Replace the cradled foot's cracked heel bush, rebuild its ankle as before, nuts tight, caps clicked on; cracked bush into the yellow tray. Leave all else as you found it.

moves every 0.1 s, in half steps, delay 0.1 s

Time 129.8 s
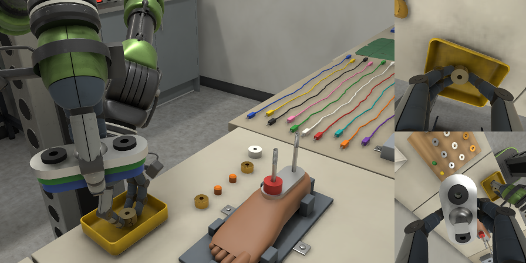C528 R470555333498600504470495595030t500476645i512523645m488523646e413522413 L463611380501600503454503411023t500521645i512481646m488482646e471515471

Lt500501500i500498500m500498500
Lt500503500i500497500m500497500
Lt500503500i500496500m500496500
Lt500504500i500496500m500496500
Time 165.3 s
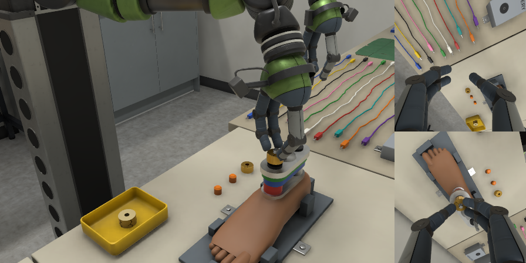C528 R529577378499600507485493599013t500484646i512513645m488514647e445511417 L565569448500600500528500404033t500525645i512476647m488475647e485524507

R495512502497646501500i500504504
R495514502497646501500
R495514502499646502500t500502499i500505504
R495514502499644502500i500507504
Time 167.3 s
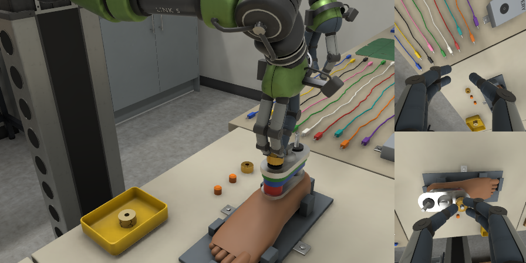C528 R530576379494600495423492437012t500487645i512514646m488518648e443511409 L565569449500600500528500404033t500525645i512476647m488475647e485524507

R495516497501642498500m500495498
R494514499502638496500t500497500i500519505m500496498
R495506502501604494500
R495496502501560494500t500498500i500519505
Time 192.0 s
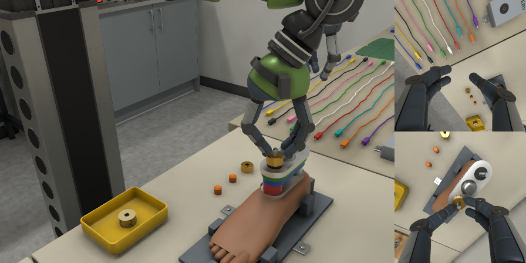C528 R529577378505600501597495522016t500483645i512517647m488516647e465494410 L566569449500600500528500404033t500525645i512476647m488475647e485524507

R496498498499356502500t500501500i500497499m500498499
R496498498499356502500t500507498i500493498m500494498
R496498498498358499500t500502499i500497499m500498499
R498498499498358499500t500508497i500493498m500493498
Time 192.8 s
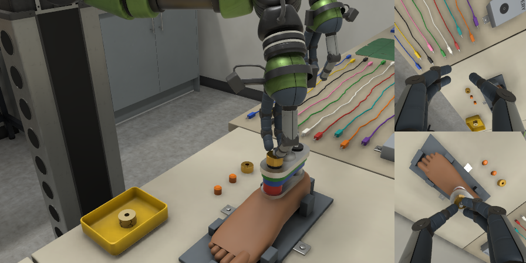C528 R530577378498600505469495595010t500486645i512513646m488514646e442513418 L565569448500600500528500404033t500525645i512476647m488475647e485524507

R498514499502468501500
R498516499
R496516500502522501500
R494516499502566501500
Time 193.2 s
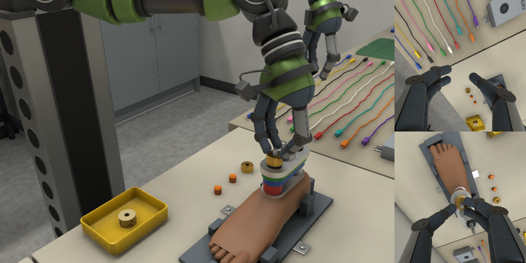C528 R530577378497600504448494585013t500485645i512515646m488514646e441513418 L565569449500600499528500404033t500525645i512476647m488475647e485524507

R494516499500606500500
R494516499500630500500
R494514499498638499500i500502502m500501502
R493514501497640501500m500502502
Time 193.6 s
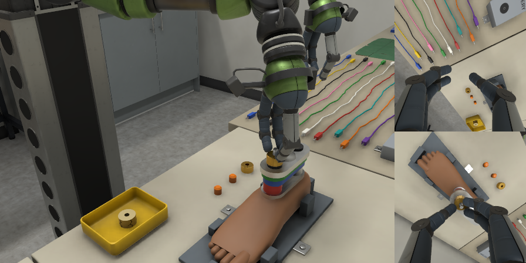C528 R529578378500600507502493600011t500484645i512513645m488513645e449508416 L565569449500600500528500404033t500525645i512476647m488475647e485524507

R495514502497640501500i500503503m500503503
R495514502499640502500i500504503m500504503
R495514502499640502500
R492514503500640504500t500502500i500507504m500507504
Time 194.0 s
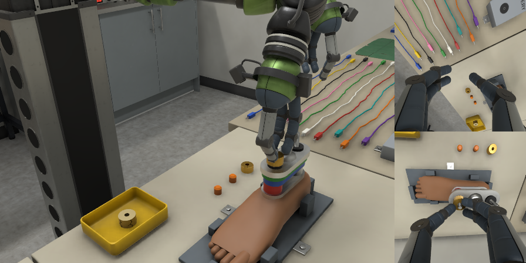C528 R529578378506600505573492568010t500483646i512510645m488510645e461498412 L565569449500600500528500404033t500525645i512476647m488475647e485524507

R491514504500640504500t500503500i500508504m500508504
R493514505501640503500i500509505m500509504
R492514507501616503500t500504499i500511504m500510504
R492514507501574503500i500512505m500511504
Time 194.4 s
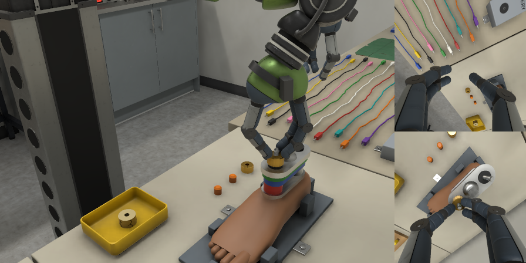C528 R530577378508600499600492496010t500482646i512510645m488510645e469487405 L565569448500600500528500404033t500525645i512476647m488475647e485524507

Rt500504499i500513505m500512504
R492516507501512503500t500504499m500512504
Ri500514505m500512504
Ri500514505m500512504
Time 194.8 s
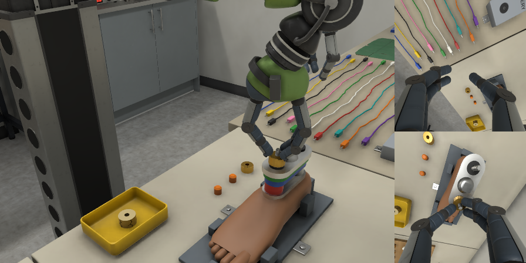C528 R530577378507600498596493474010t500484645i512511645m488512646e471484403 L565569448500600500528500404033t500525645i512476647m488475647e485524507

Rt500503500i500515505m500513504
R491514509t500499500i500520504m500517503
R494508508t500492500i500527504m500524503
R494500508500500500500t500490500i500529503m500526502
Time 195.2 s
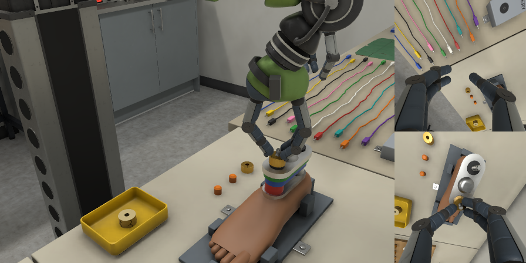C528 R529578378507600498596493473012t500485645i512512645m488517647e470485403 L565569448500600500528500404033t500525645i512476647m488475647e485524507

R495496506t500489501i500530504m500506500
Rt500492500i500502499m500493498
R489502503498502499500t500494500i500489498m500489498
R489510503499502497500t500499500i500486498
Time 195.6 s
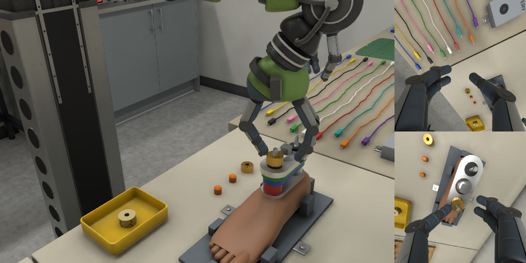C528 R530578379507600498596493474042t500473645i512536648m488529648e467490405 L566570448500600500528500404033t500525645i512476647m488475647e485524507

R490514502t500502500
R493512501499500497500t500503500i500495499
R496508500
R497506501
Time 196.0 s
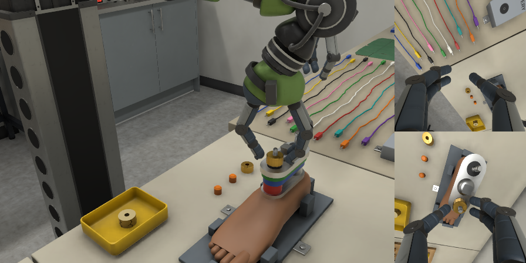C528 R529580379508600498596491473033t500474645i512525647m488524647e466490405 L565569449500600500528500404033t500525645i512476647m488475647e485524507

Rt500501500
hold
hold
Rt500503500i500496500m500496500
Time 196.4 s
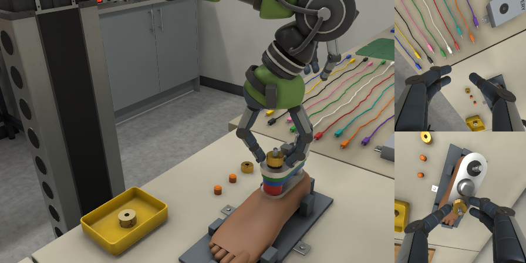C528 R529581379508600497596491473031t500475645i512524646m488524647e467489405 L566569448500600500528500404033t500525645i512476647m488475647e485524507

Rt500504500m500495500
Rt500504500i500496500
Rt500499500i500499500m500499500
Rt500505498i500497499m500497499
Rt500514495i500490497m500490497
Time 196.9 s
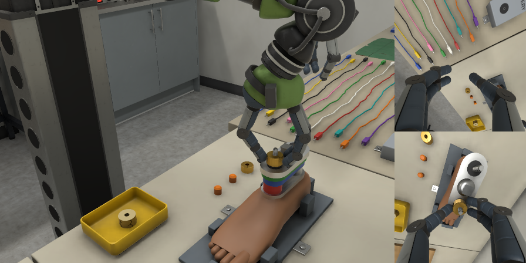C528 R529581379508600497596491473025t500477645i512520646m488520646e467489405 L565569448500600500528500404033t500525645i512476647m488475647e485524507

Rt500523491i500484494m500484494
Rt500522490i500485494m500484493
Rt500522490i500484494m500482493
hold
Ri500483494
